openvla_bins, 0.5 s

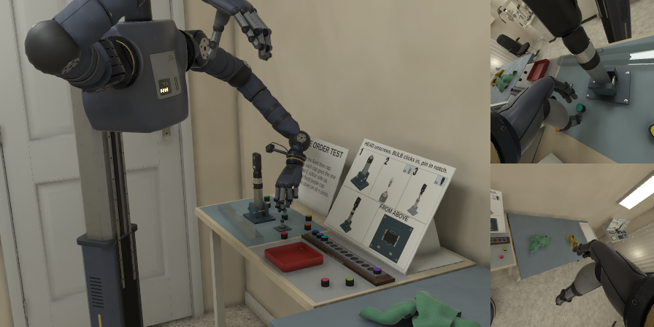R -13 -215 1224, 4 97 25, 92 6 -38, 96, tips 15 -12 123, 21 106 124, 4 106 125, -13 107 122, -28 104 102. L 130 139 2058, 4 97 25, 44 -24 86, 32, tips 15 -23 125, 24 -70 125, 6 -70 125, -10 -40 66, -21 -40 59. Base. Camera 705, -4 -97 -25

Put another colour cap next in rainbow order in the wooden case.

128 128 128 128 128 128 255 128 128 128 128 128 128 128 128 128 128 128 128 128 128 128 128 142 130 128 128 128 58 128 124 127 128 131 128 128 130 128 128 128 128 128 128 128 128 128 128
